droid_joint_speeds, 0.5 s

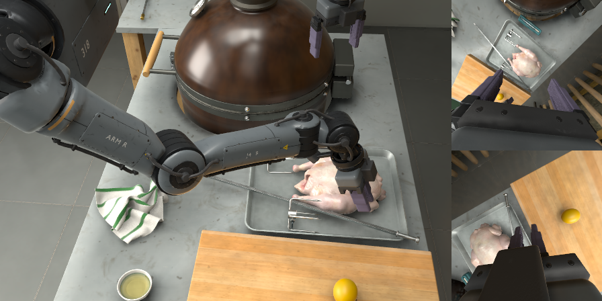R joints 33 -11 -36 51 23 -67 32, 626 -18 210, 39 -12 -91, -29 -96 0, 20. L joints 108 37 -120 89 -72 14 78, 544 263 440, 0 0 -100, 89 45 0, 94. Torso joints 786. Base. Camera 425 -751 1102, -11 70 -71, 99 11 -4

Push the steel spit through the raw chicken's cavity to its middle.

[-0.01, 0.02, 0.00, 0.02, 0.00, -0.01, -0.01, 0.79, -0.01, -0.01, 0.01, 0.00, 0.01, 0.00, 0.01, 0.00, 0.000, 0.000, 0.156, 0.000]
